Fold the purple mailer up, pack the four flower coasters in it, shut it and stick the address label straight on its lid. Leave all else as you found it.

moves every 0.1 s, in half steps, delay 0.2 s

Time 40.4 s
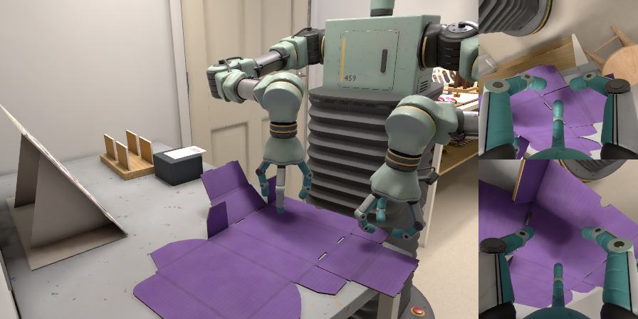C519 R526589443500600500574500433084t500449647i543525647m457525646e493527505 L574597416490599509573514433040t500528633i524486633m476486633e650538404

R497528518 L499516504
R492556530e497554524 L495532506
R492570530 L494534508
R496556516 L491518511
R498532507 L486504515
L484500517
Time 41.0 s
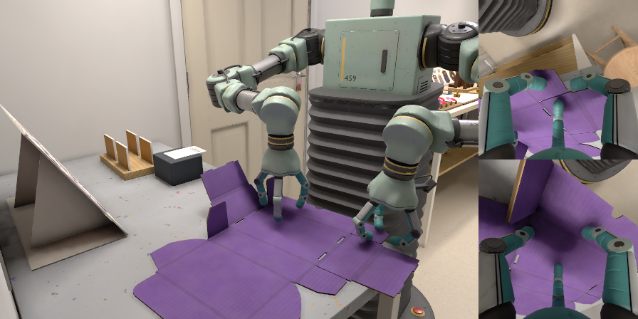C519 R525599446501600500574500433084t500449647i543525647m457525646e493536509 L573602417490599509573514433040t500528633i524486633m476486633e649541405

L485498513
Rt500501500i500501501 L492498507
Rm500501501 L497492503
L497484505
Rt500501499 L497472505
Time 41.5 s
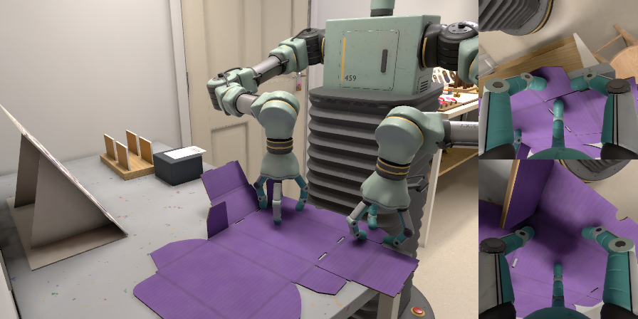C519 R525599446501600499574499433084t500450647i543524646m457525646e493536510 L571602419490599509573514433041t500529633i524486633m476486633e647542405

L494464508
Ri500502501m499501501 L491460511t500498499
L486456515
L480458518
L475458522
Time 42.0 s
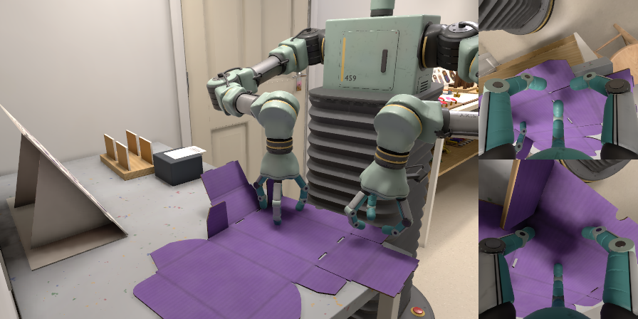C519 R525599446501600499574498433083t500451646i543525646m457525646e493536510 L570595420489599509573514433040t500528632i524486633m476486633e645538404

Rt500499501m499501502 L469464528
L464468534
L461476537
Ri500502501 L460484539
R501514504 L458494540
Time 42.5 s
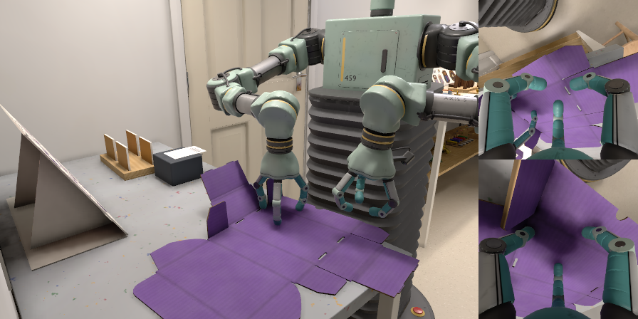C519 R524599446501600498574498433084t500450647i543525646m457525647e492536510 L563588426490599509573514433040t500528632i524486633m476486633e637533403

Rm498502501 L460504539
L461514537e452522514
Ri500503502 L466526533
L471538528
Rt500500499m497502500 L477546521
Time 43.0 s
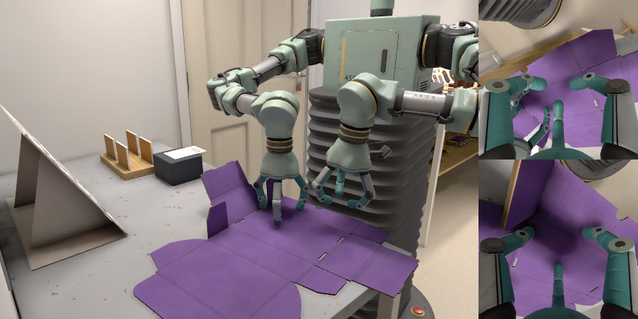C519 R524599446501600498574498433084t500450647i544525646m457525647e492536510 L554589434490599509573514433040t500528632i524486633m476486633e626535405

Ri500503501 L486550515
L492548509
L495538506
Rt500500501 L499520502
R501514504501500504500 L507482494
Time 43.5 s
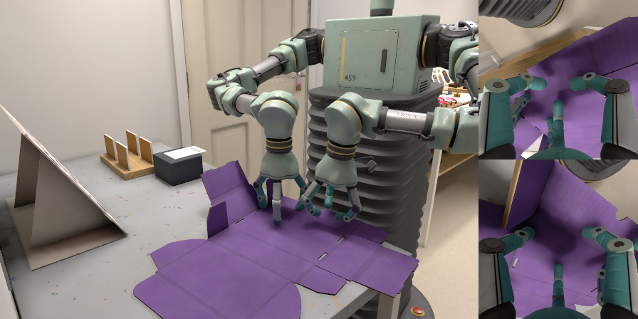C519 R524599446502600499574498433084t500450646i543525647m457525646e493536510 L551600437490599509573514433040t500528632i524486633m476486633e623543408

Rm497502501 L515442487
L521406481
R498512499 L520396477
R479508479 L511422453
R458504456 L498460425e514480492
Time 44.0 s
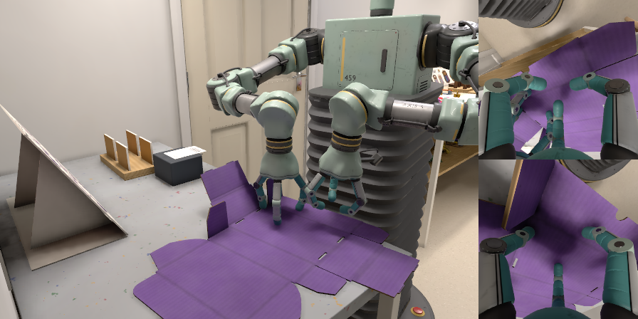C519 R524599446502600499574498433084t500450647i543525647m457525647e493536510 L554588434489599509573514433040t500528632i524486633m476486633e625534404

R439498437i497503500 L489490401
R435494430i499502499m498500500 L485500394
R435488430t500505499i496497499m505496499 L485506400
R441486434t500508499i493494499m509493499 L485514408
R458500456t500499500i498497500m499500500 L485520417
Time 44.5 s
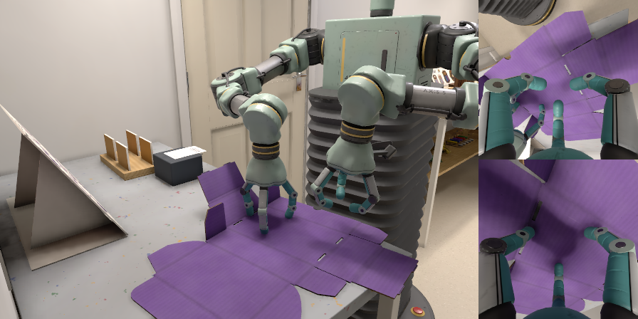C519 R513599434501600500574499433085t500451647i545528647m458525647e498535503 L552584415490599510573514433040t500528632i524486633m476486633e628531403

R480518481 L485522417
R496522499 L485524417
L483524417
Ri502502501m495503501 L479528425
Rm495503501 L476532434
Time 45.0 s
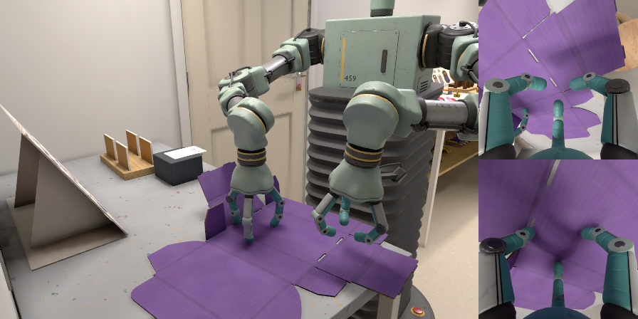C519 R508599428501600499574499433080t500450647i542524646m460523646e502535499 L549589396490599510573514433040t500528632i524486633m476486633e623534405

Rm494504501 L474534441
Ri503502501m493504501 L474532447
Rm492505501 L483520465
Ri503503502m491505501 L491510484
Rm490506501
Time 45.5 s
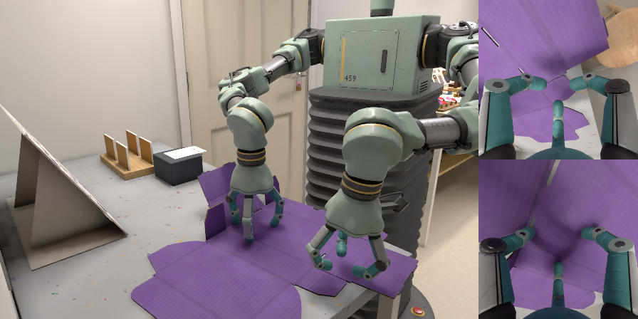C519 R508599428501600499574499433080t500450647i542524646m460523646e502535499 L543596383490599510573514433040t500528632i524486633m476486633e612535409

Ri503503502
Ri504503501m492505500
R501510504 L501492502
R501496504501498502500 L501468502500498500500
R507478510m496502501 L501440502
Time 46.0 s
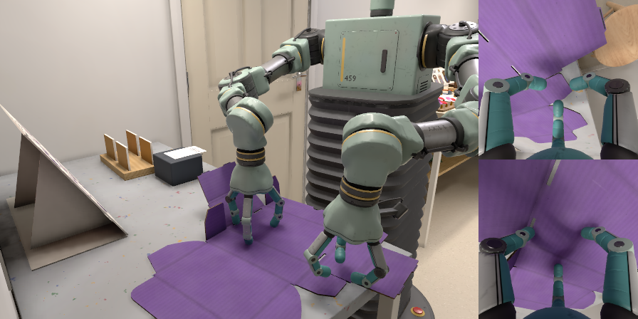C519 R507599428501600499574499433085t500450647i543524646m454527646e502535499 L543597382490599509573514433040t500528632i524486633m476486633e612536409

R534468536501498502500i504503501m498501501 L501420502
R563464569i500501500m504497500 L507418508500498500500
R583486594i498499500m506496500 L529440535
R584508598 L557468564
R559530572m503498500 L578490587
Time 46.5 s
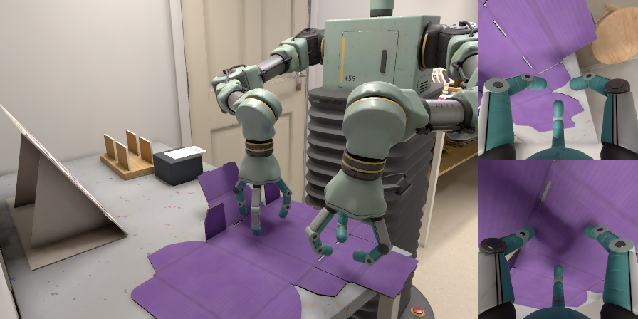C519 R516595436500600499575499434088t500450647i545527647m453527647e495533505 L544583383489599509574514434040t500528632i524486633m476486633e616529406

R532536538502500499500 L587498595
R510530512 L588500599
Ri499499500 L586500599
L584500600
L581504595
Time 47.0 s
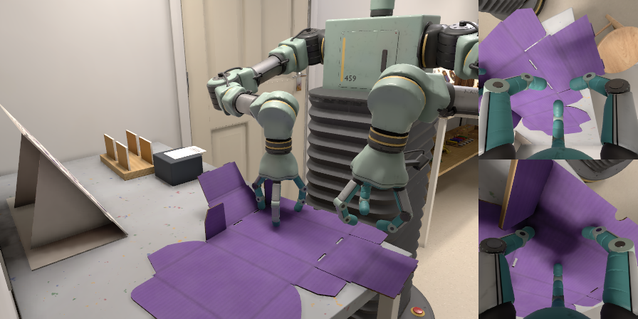C519 R524599445501600499575499434084t500450647i544525646m456525647e493536509 L560582400489599508574514434040t500528632i524486633m476486633e634530402

L558526568
Ri499501500m501501500 L530554537
R499514504 L508576512
Ri499501501 L499578502
L498556501
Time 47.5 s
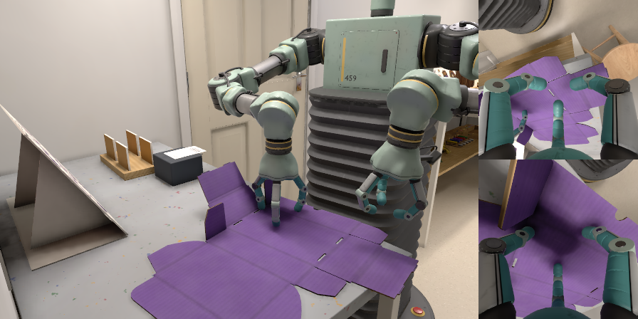C519 R523599445500600499575499434085t500450647i544525646m456525646e493536509 L573589416489599509574514434040t500528632i524486633m476486633e649534403

Rt500501500m501501501
hold
hold
hold
hold
Rm502501501
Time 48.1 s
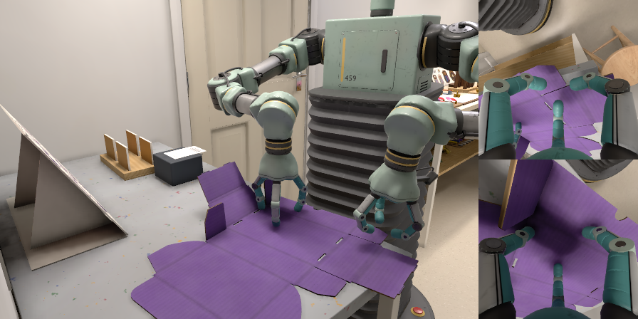C519 R523599445501600499575499434084t500450647i544525646m456525646e493536509 L573597415489599509574514434040t500528632i524486633m476486633e649538404

L498498501
hold
hold
Ri498502502
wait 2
L497518503
L495532506e493530511
L494534508
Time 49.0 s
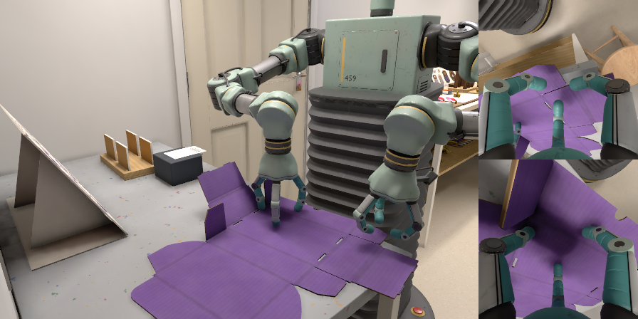C519 R523599445501600499575499434084t500450647i544525647m457525647e493536509 L573597415489599509574514434040t500528632i524486633m476486633e649539404

L490520509
L487506512
Ri497502500 L482502516
L486498515
Rm502502500
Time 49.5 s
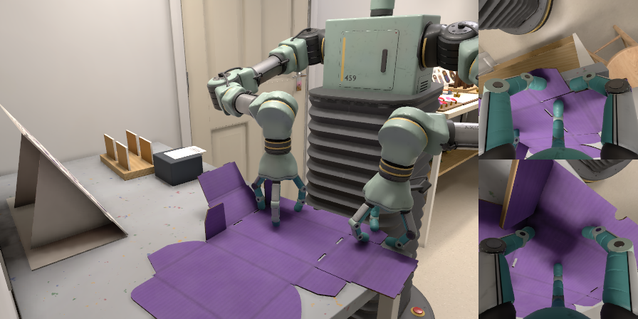C519 R523599445501600499575498434084t500450647i544525647m457525647e493536509 L571602417489599509574514434040t500528632i524486633m476486633e647543406

L497492505
L497484503t500499500
Rt500499500i497503501m502502501 L497474505
L493464506
Ri496503501 L491458511t500497499
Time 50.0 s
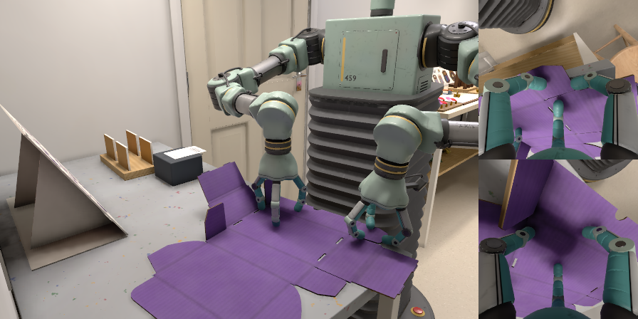C519 R523599445501600499575499434084t500450647i544525646m457525646e493536509 L570600418490599509574514434041t500530633i524486633m476486633e646542405

L486456515
L479456521
L473458527
L466462533t500496498
Rm502503501 L461470537t500495498
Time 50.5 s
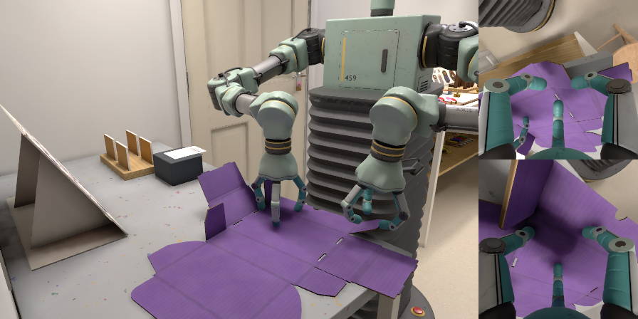C519 R523599445501600499575499434084t500450647i544525646m457525647e493536509 L567592421489599509574514434041t500530633i524486633m476486633e642536403

L458480540
L456490542
Ri495503501 L456500542t500499502
L458508540t500501503
L461520537t500503504
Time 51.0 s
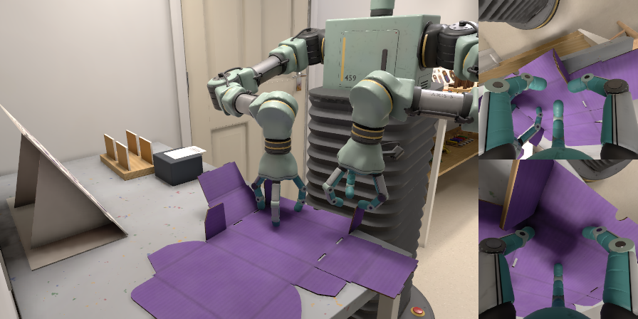C519 R523599445501600499575498434085t500450647i544525646m457525647e493536509 L559587428490599509574514434037t500524629i524486633m476486633e634533403

L466530533t500505505
L473544527t500506505e468542520
Ri495502501 L477548521t500504502e477544520
L486552515e485548521
Ri495501501m502501500 L490548509
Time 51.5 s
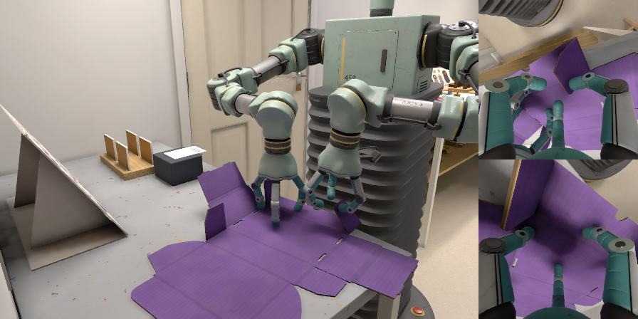C519 R523599445501600499575498434085t500450647i544526646m457526647e493536509 L551593435490599509574514434040t500528634i524486633m476486633e623539407

L495538506t500501500
L499520502
L507482496
L516446489t500501501
Rt500501500 L520410482
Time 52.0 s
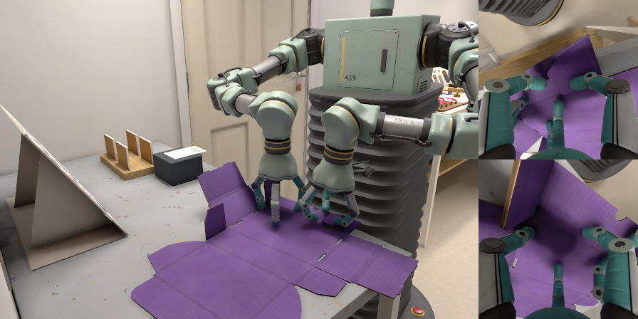C519 R523599445501600499575498434085t500450647i544525647m456525646e493536509 L550600436490599509574514434040t500529633i524486633m476486633e622544409

R501510504i494501501 L520398477t500500499
R501496504 L511422453t500499499
R498480501 L500458423
R485472484 L491486402
R469472466i500499500m500499500 L488498397t500499500e502508501
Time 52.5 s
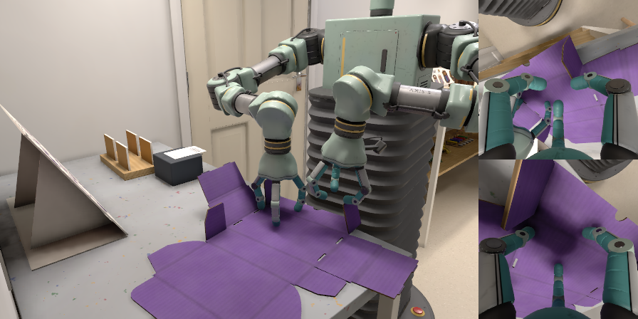C519 R523599445501600500575499434083t500450647i542526647m457526647e493536509 L553584430489599509574514434041t500529633i524486633m476486633e625532404

R459478454i504499499m499499500 L488506403
R456484451 L487516410
R453492449m499499500 L487522414
R451504450i502500500 L487522414
R453512449 L487524414
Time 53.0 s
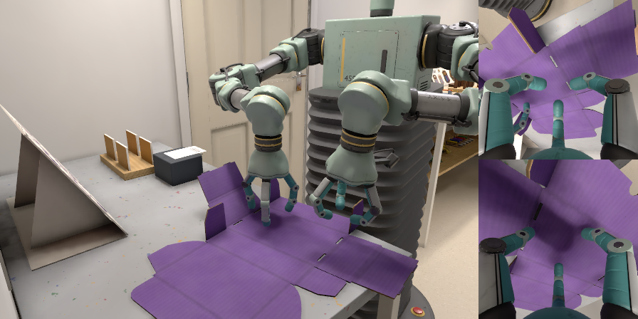C519 R516594437500600500575500434083t500450647i542525647m458525647e495532505 L550585408490599510574514434040t500528633i524486633m476486633e626533404

R456516453 L485524415
R469524467 L482528426
R486530488 L479530437
R496526501 L475530445
L477528451
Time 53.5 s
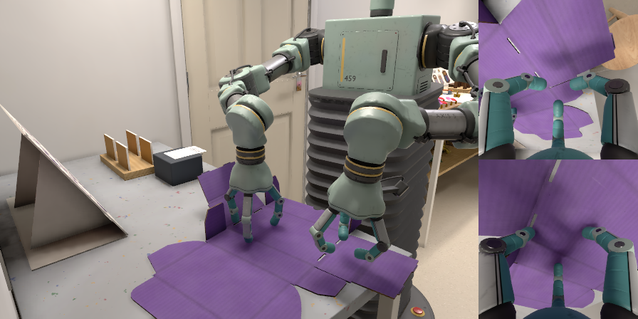C519 R507598427501600501575500434083t500450647i543525647m457525647e502533497 L546591389490599510574514434040t500528633i524486633m476486633e620535406

L481520466
Rt500499500m499501500
hold
Rm498501501
hold
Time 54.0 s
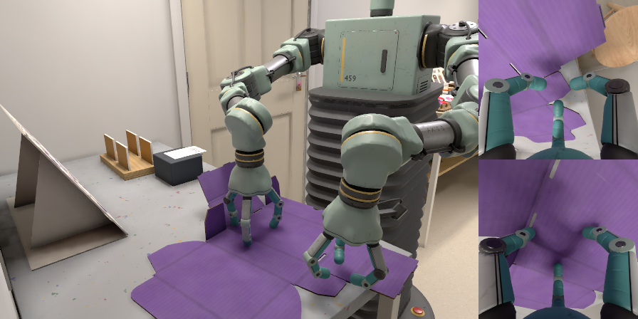C519 R507599426501600499575499434083t500451646i544525646m458524646e503534497 L542597381490599510574514434040t500528633i524486633m476486633e610536410

Rt500498501m498502501 L501500502
Ri499500501 L499516504
Rm497502501 L495532506
L492536509
Rt500498500 L490528509
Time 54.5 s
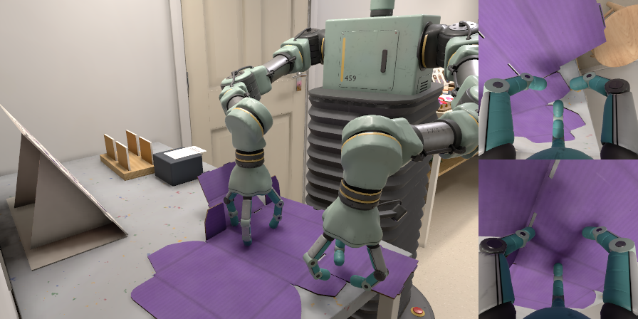C519 R507599426500600499575499434083t500451647i544525646m458524646e504534497 L542599381490599509574514434040t500528633i524486633m476486633e610537410

Rm497503501 L486514515
L485504519
Rm496503501 L486500517
Rt500498500 L493496511
Ri499501501 L496490507
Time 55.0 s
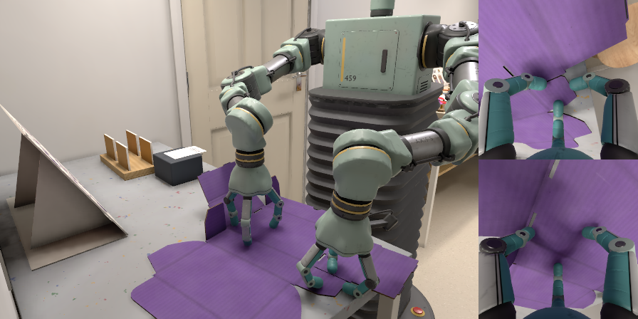C519 R507599426501600499575499434083t500450647i544525646m458524647e503534497 L540602383490599509574514434040t500528632i524486633m476486633e608539412

Rm496504500 L496482507
Rt500498500 L496470507
L494462508
Rm495504500 L489456512t500497499
Rm495504501 L484454517t500497498
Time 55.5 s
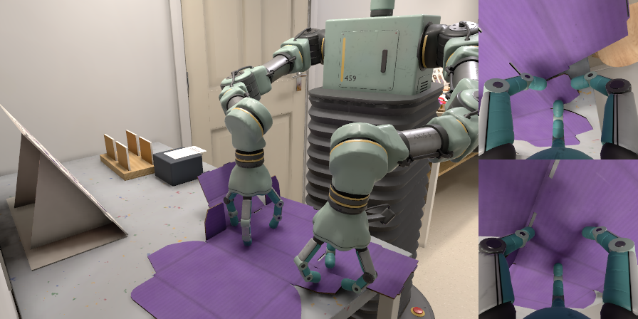C519 R507599426501600499575499434084t500450646i544525646m457525646e503534497 L539599384490599509574514434041t500530634i524486633m476486633e608537411

L478454523t500496498
L473456529
L466462533t500495498
Ri498501502m497503501 L460468539
L456478542
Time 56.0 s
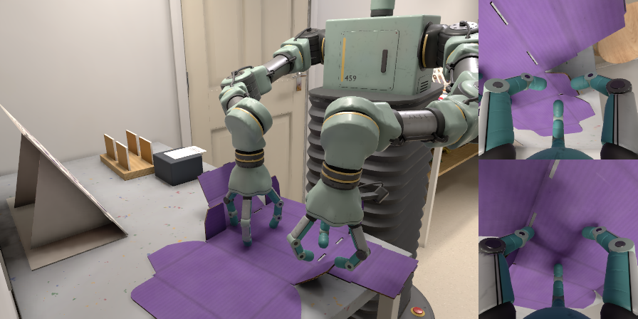C519 R507599426501600499575499434085t500449646i544525646m456525647e503534497 L535590387490599509574514434040t500529632i524486633m476486633e606533411

L455488545
Rt500501500 L456500542t500499502
L458508540t500501503
L461520537t500503503
Rt500502500m497501500 L466530533t500505504
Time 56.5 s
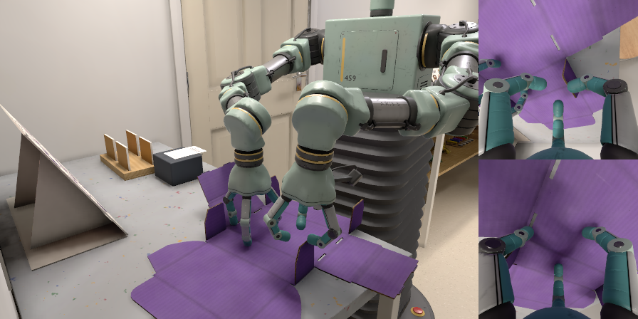C519 R507599426502600499575498434086t500449647i543526647m456526647e503534497 L525587396490599509574514434037t500523630i524486633m476486633e598531414

Ri499500500 L473542527t500506504
Rm498501500 L478548523
L486550517t500502501
Rm498500500 L491548511
Rm498500501 L495538506t500501500
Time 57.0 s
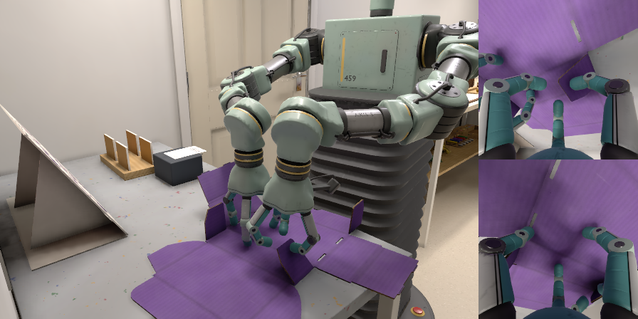C519 R507599426501600499575499434085t500449647i543526647m456526646e503534497 L519596401490599509574514434040t500528634i524486633m476486633e592535420

L499520502
Rt500502500 L509482495
Rm498499501 L516444489
Ri498500501 L522408483
R501510504 L526396484
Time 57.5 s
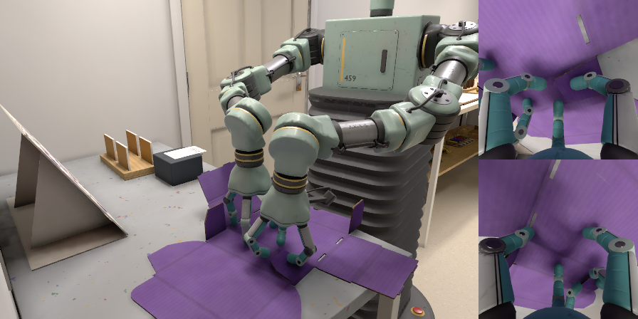C519 R507599426501600499575499434085t500450647i544525646m456526647e503534497 L519599402490599509574514434041t500529633i524486633m476486633e591537421

R502496506i498500501 L549422481t500499499
R505478509m499499500 L570458481
R517468522m499499500 L588486480
R534466538t500499500i500499500m501500500 L595494482
R545488553i501500499m501500500 L599504483
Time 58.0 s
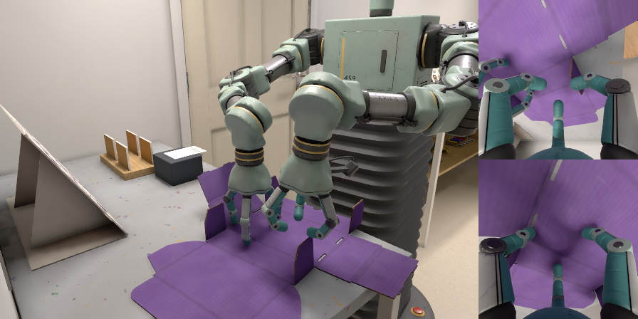C519 R507597427501600500575499434083t500451647i542525647m455525647e502533498 L531583396489599509574514434040t500529633i524486633m476486633e605531411

R546510557 L599514483
R531534541 L599522481
R515544521i501500500 L597526477
R504536507 L599528476
L599530476
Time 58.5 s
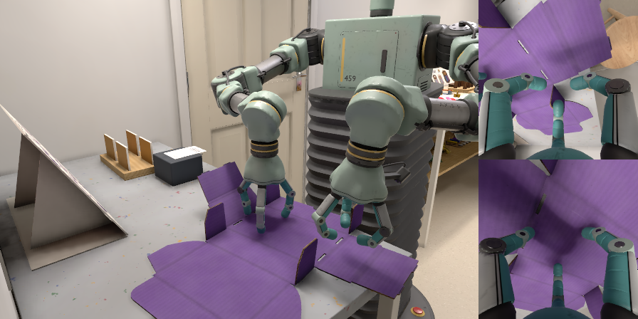C519 R515599436500600499575499434084t500450647i543525646m456525647e497536504 L552587392489599509574514434040t500528633i524486633m476486633e627535404

Rm501501500 L597542475
L587552476
Ri500501501m501502500 L560542484
L529522493
Ri500502502
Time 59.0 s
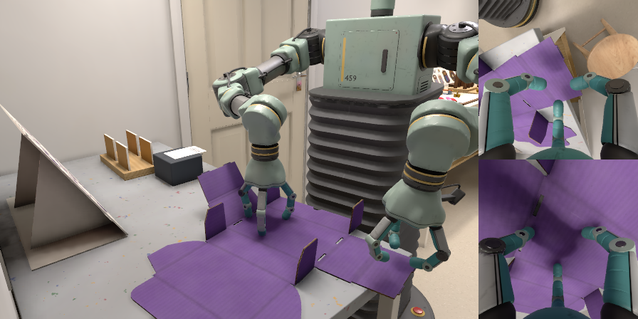C519 R515599436500600499575499434084t500450646i543524646m456524646e497536504 L572596387489599509574514434040t500528633i524486633m476486633e645540404

hold
Rt500500501m502502501
L499500502
Rm502502501 L497516503
L495532506
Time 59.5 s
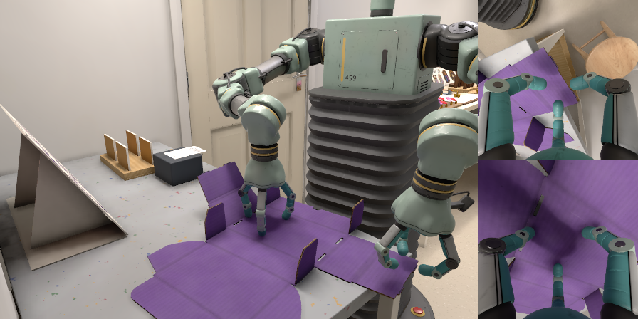C519 R515599436501600500575499434084t500450647i543525646m456525646e497536504 L573597386489599509574514434040t500528633i524486633m476486633e646540404

L492534507
R499522504 L490524509
L485510513
Rm502503501 L482502518
Rt500499500i500503501 L485498513
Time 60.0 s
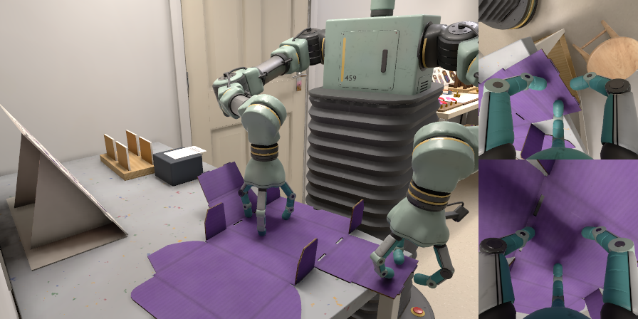C519 R515599436501600500575499433084t500450647i543524646m456525646e497536504 L572602388490599509574514434040t500528633i524486633m476486633e644543406

L490496507
Ri500503502 L495490504
L497480503t500499500
L495468504
Rm501503501 L493460506t500497499
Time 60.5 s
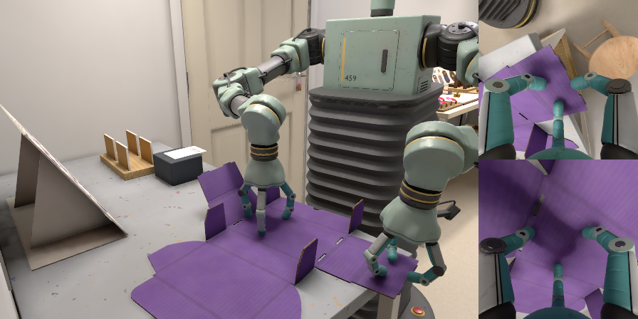C519 R515599435501600499575499433084t500450647i544524647m457525646e497536504 L570601389490599509574514434041t500530633i524486633m476486633e643543405

L488456510
Ri499503501 L484456515
L477456521t500496498
Ri499504501 L472460525t500495498
Rm501504501 L469466528t500494498
